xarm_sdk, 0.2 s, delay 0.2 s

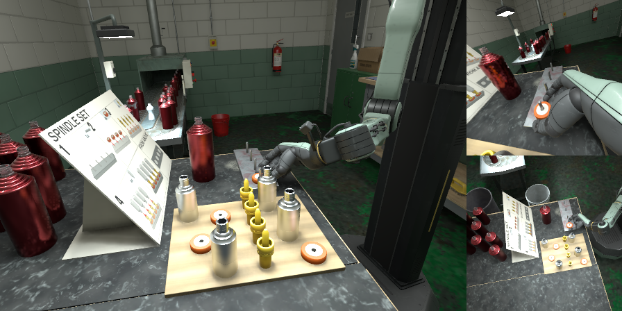R 595 102 35, 74 -18 -64, -26 -97 -2, 33, tips 19 19 149, 20 90 149, 8 52 83, -14 49 74. Base. Camera 849 704 391, -25 -88 -41, -96 29 -4
arm.set_servo_cartesian([595.4, 101.7, 34.5, -178.0, -50.0, -16.4])
arm.set_gripper_position(240)
arm.move_thumb(19.4, 19.3, 148.5)
arm.move_index(19.9, 89.9, 149.3)
arm.move_middle(8.2, 52.1, 83.5)
arm.move_ring(-13.5, 48.6, 73.9)
base.move(0.0, 0.0, 0.0)

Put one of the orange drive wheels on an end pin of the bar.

arm.set_servo_cartesian([601.9, 106.6, 78.9, -175.1, -50.6, -17.1])
arm.set_gripper_position(273)
arm.move_thumb(19.4, 18.6, 148.5)
arm.move_index(19.1, 95.6, 149.2)
arm.move_middle(8.2, 52.7, 89.6)
arm.move_ring(-13.5, 48.6, 78.9)
base.move(-0.2, 0.0, 0.0)
